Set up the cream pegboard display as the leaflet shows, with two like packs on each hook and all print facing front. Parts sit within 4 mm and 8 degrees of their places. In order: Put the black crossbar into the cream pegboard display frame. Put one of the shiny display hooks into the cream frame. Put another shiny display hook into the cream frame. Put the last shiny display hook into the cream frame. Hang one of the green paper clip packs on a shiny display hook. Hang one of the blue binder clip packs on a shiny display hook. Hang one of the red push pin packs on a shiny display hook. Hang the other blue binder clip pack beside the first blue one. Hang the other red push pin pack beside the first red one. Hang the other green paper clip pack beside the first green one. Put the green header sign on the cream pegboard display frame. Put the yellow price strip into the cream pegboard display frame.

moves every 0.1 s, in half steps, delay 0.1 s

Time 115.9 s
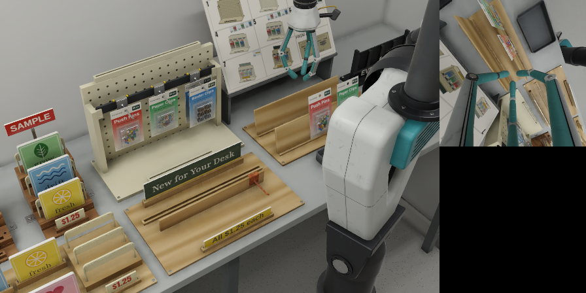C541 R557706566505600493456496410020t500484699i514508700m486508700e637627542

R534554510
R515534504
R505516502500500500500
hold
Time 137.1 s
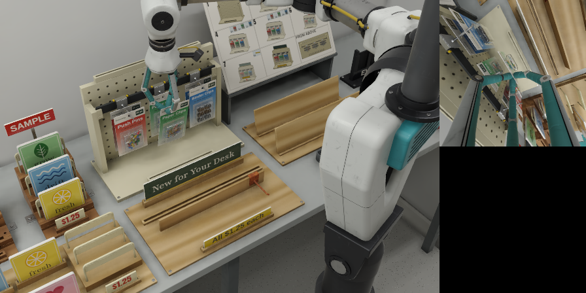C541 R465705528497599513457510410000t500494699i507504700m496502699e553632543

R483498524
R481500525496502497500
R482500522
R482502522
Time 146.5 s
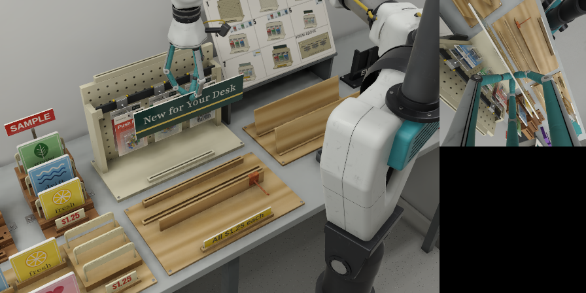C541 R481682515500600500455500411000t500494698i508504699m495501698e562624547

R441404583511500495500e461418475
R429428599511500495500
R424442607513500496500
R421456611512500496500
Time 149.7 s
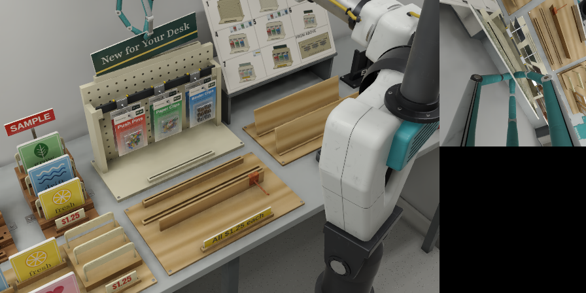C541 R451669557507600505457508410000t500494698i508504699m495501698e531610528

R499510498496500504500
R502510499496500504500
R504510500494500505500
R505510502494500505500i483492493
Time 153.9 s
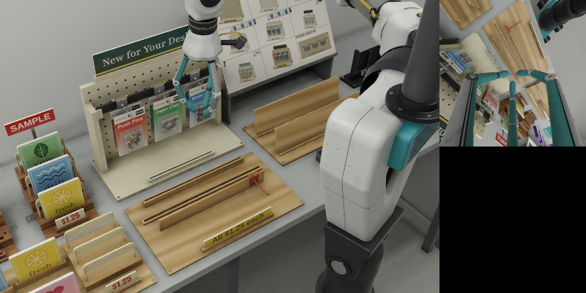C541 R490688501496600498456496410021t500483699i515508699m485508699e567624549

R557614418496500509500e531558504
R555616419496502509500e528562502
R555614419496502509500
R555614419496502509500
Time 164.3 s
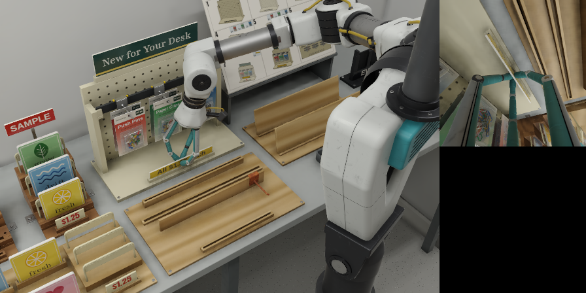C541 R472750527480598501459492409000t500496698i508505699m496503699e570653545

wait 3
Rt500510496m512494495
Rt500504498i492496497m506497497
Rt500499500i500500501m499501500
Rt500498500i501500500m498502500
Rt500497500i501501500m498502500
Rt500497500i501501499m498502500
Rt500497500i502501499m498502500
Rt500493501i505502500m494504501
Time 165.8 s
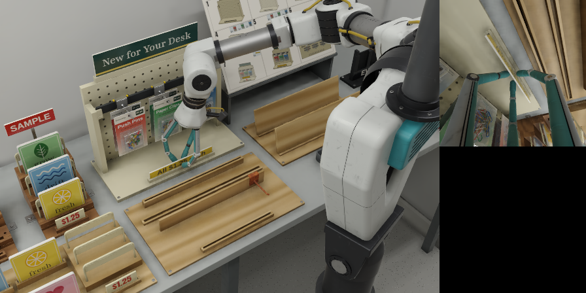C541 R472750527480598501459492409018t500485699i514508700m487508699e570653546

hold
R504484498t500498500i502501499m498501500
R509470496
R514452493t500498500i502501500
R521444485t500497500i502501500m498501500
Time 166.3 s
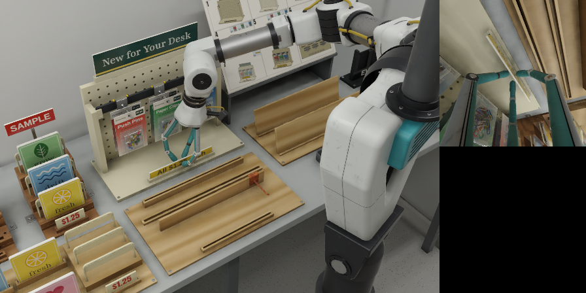C541 R473748528479598501458492409020t500483699i514508699m486508699e571652546

R529436468t500492500i507504500m493504500
R539430449t500487500i511507500m489506500
R550422430t500484500i514508500m486508500
R556416420i510506500
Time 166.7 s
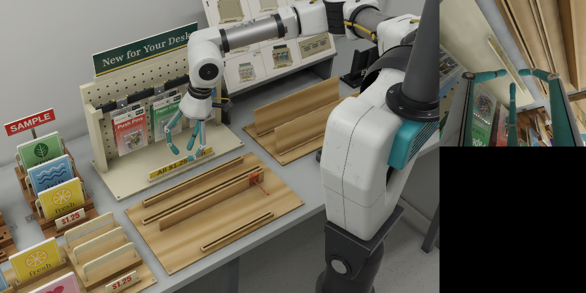C541 R476740525479598501458492409031t500477700i519511699m481511699e575648548

R558414415
R560414414e523462511
R557420418e518464509
R553428427e515466508
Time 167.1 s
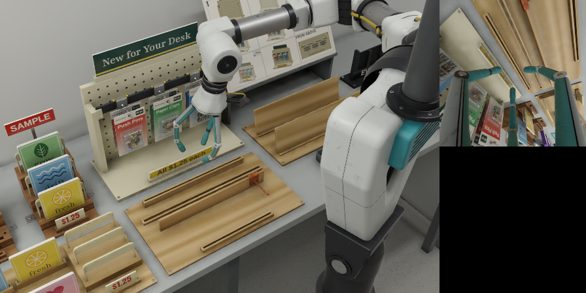C541 R485727513479598501458492409059t500464700i531518699m469518699e579643550

R540444442
R529458456
R518474473
hold
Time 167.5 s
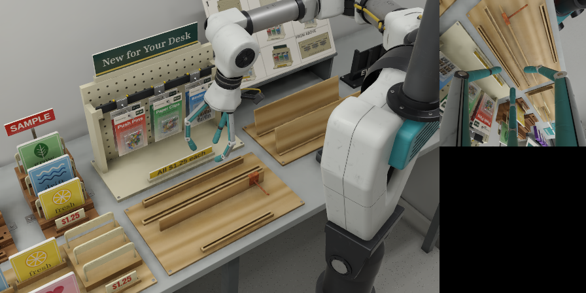C541 R493716501479598501458492409059t500464700i531518699m469518699e580638551

hold
hold
hold
hold
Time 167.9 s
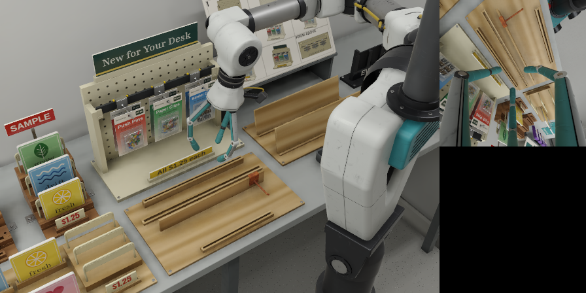C541 R494714499479598501459492409059t500464700i531518699m469518699e580638551

hold
hold
hold
hold
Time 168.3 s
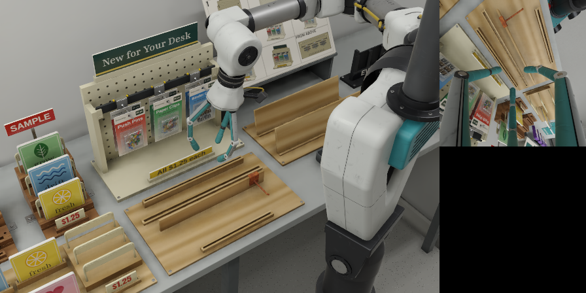C541 R494714500480598501459492409059t500464700i531518699m469518699e580638551

hold
hold
hold
hold
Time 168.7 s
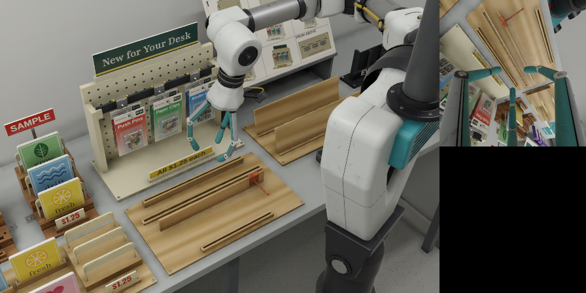C541 R494714500480598501459492409059t500464700i531518699m469518699e580638551

done
